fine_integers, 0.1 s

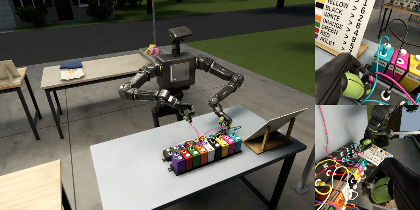R 564 -137 218, 67 19 -71, -27 96 0, 0, tips 14 38 123, 19 49 125, 6 44 68, -10 41 61, -21 40 55. L 576 112 74, 52 -45 -72, -66 -75 -1, 2, tips 15 -35 124, 16 -59 125, 7 -45 64, -10 -42 57, -22 -42 52. Base. Camera 1524 -659 935, -83 27 -49, 33 94 -4
56364,-13725,21787,-3178,23483,1362,0,1446,3759,12337,1874,4873,12488,594,4387,6791,-966,4138,6103,-2111,4014,5514,57576,11200,7444,25234,-9597,10113,154,1489,-3513,12378,1643,-5851,12486,661,-4482,6429,-995,-4244,5696,-2191,-4172,5179,0,0,0

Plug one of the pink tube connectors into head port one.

56348,-13710,21793,-3183,23485,1352,0,1460,4201,12253,1861,5073,12486,591,4387,6826,-976,4090,6175,-2146,4029,5578,57523,11285,7032,25228,-9594,10100,0,1578,-4083,12197,1692,-5306,12315,655,-4487,6361,-1032,-4289,5640,-2127,-4121,5149,8,-5,-2
